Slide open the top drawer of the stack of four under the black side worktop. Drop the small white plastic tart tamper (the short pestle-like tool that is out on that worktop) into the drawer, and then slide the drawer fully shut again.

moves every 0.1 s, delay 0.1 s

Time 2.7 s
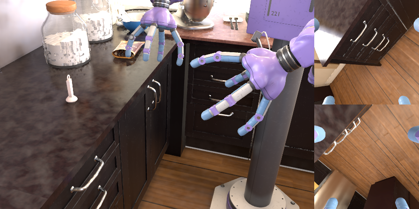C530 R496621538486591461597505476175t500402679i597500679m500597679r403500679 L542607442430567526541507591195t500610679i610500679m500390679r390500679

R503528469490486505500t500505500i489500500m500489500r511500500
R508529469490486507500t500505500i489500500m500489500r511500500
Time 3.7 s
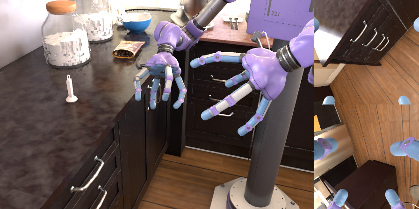C530 R501653506490566425592534517117t500426679i563500679m500563679r437500679 L542607442430567526541507591195t500610679i610500679m500390679r390500679

R497547472488489511500t500511500i488500500m500488500r512500500
R498547472487491512500t500512500i488500500m500488500r512500500
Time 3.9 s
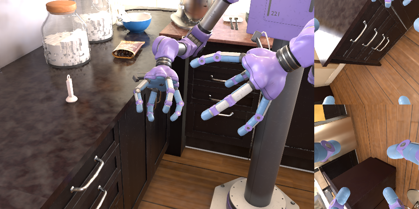C530 R500662499492558419587543522103t500433679i556500679m500556679r444500679 L542607442430567526541507591195t500610679i610500679m500390679r390500679

R497545473487494512500t500512500i488500500m500487500r513500500
R495543474488497513500t500512500i487500500m500487500r513500500
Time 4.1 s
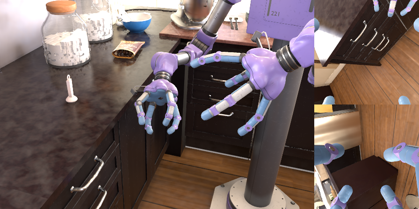C530 R500671493491550414582553522088t500441679i549500679m500549679r451500679 L542607442430567526541507591195t500610679i610500679m500390679r390500679

R493538475488500514500t500512500i487500500m500487500r513500500
R492534476489502515500t500512500i494500500m500494500r506500500
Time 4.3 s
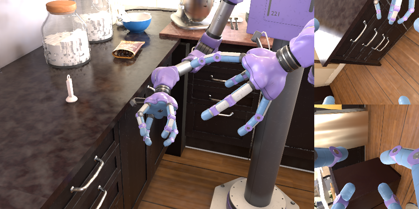C530 R499679488488541410576562518073t500448679i541500679m500541679r459500679 L542607442430567526541507591195t500610679i610500679m500390679r390500679

R489530479491505515500t500512500i494500500m500494500r506500500
R486527481493508515500t500512500
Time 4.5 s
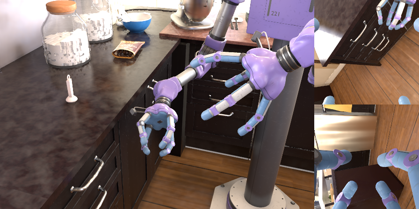C530 R496685483481533407569571512062t500456679i538500679m500538679r462500679 L542607442430567526541507591195t500610679i610500679m500390679r390500679

R484524484495511515500t500504498i491500497m500491497r509500497
R482520486497513515500t500501500i498500500m500499500r502500500
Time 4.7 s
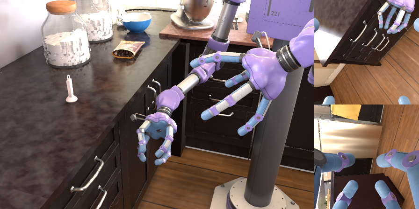C530 R493690479472527408561579504053t500462679i535500679m500534679r466500679 L542607442430567526541507591195t500610679i610500679m500390679r390500679

R482517490500513514500t500506498i492500497m500492497r508500497
R483513492502513512500t500517494i480500490m500480490r520500490
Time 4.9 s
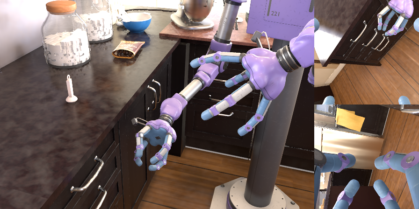C530 R489694477461523411553585498051t500462678i532500678m500532678r468500678 L542607442430567526541507591195t500610679i610500679m500390679r390500679

R485510495503512510500t500500501i502500501m500502501r497500501
R488507497503509507500t500497502i508500503
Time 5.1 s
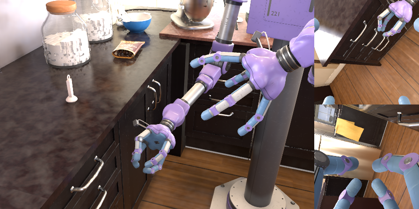C530 R485695476452521415546589496030t500472675i521500673m500521673r479500673 L542607442430567526541507591195t500610679i610500679m500390679r390500679

R491505498503506505500m500514506
R492503498502505504500t500499501
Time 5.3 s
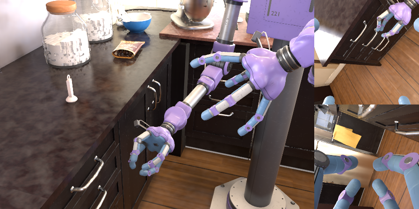C530 R483697475448521417543590496048t500465678i532500678m500532678r467500678 L542607442430567526541507591195t500610679i610500679m500390679r390500679

R493502498502505504500
R493504498503505504500
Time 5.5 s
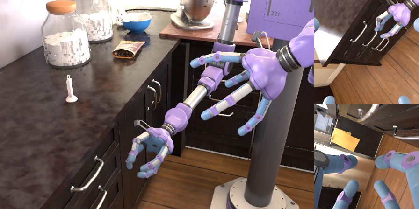C530 R482697475444520420540592496050t500465679i534500678m500534679r465500679 L542607442430567526541507591195t500610679i610500679m500390679r390500679

R492503498504507504500
R489504498507509505500
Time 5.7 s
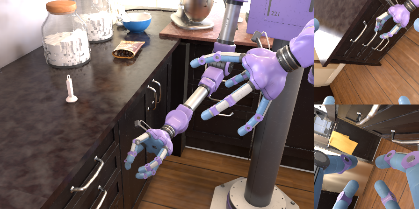C530 R480697475440520423536593496050t500465679i534500678m500535679r465500679 L542607442430567526541507591195t500610679i610500679m500390679r390500679

R487504498511512506500
R485502497513513507500
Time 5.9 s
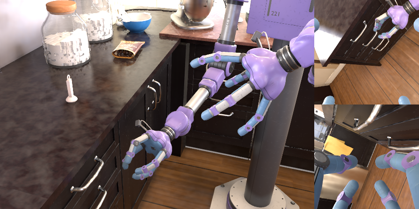C530 R477698475433523429532595500050t500465679i534500678m500535679r465500679 L542607442430567526541507591195t500610679i610500679m500390679r390500679

R486498497514512506500
R488494497515511505500
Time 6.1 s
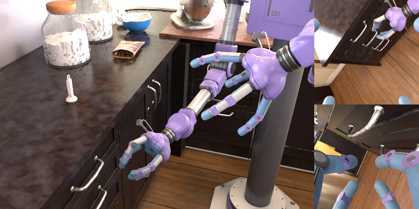C530 R473698474426526438528596507050t500465679i534500678m500535679r465500679 L542607442430567526541507591195t500610679i610500679m500390679r390500679

R490491497516511504500
R491488495517510502500
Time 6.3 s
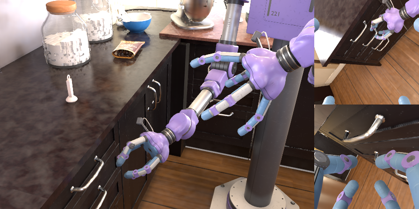C530 R471696474421530447525595516050t500465679i534500678m500535679r465500679 L542607442430567526541507591195t500610679i610500679m500390679r390500679

R493483495518508501500
R495476494518506500500
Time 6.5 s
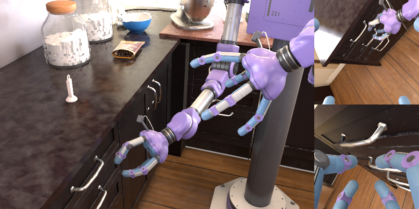C530 R469693473418536456526593527050t500465679i534500678m500535679r465500679 L542607442430567526541507591195t500610679i610500679m500390679r390500679

R496472493518505499500
R498468491517503498500
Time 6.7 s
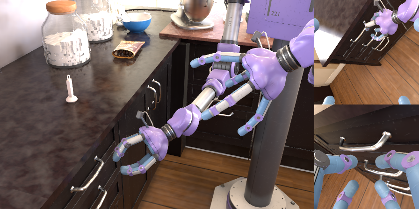C530 R468688472416541464527589538050t500465679i534500678m500535679r465500679 L542607442430567526541507591195t500610679i610500679m500390679r390500679

R501469492515502497500
R502474494513500497500
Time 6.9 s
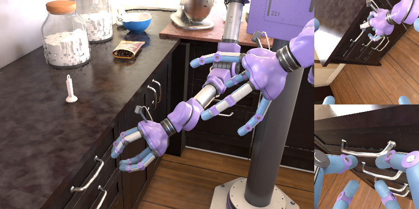C530 R469681471417547470530583547050t500465679i534500678m500535679r465500679 L542607442430567526541507591195t500610679i610500679m500390679r390500679

R502482495509499498500
R501491497505500499500
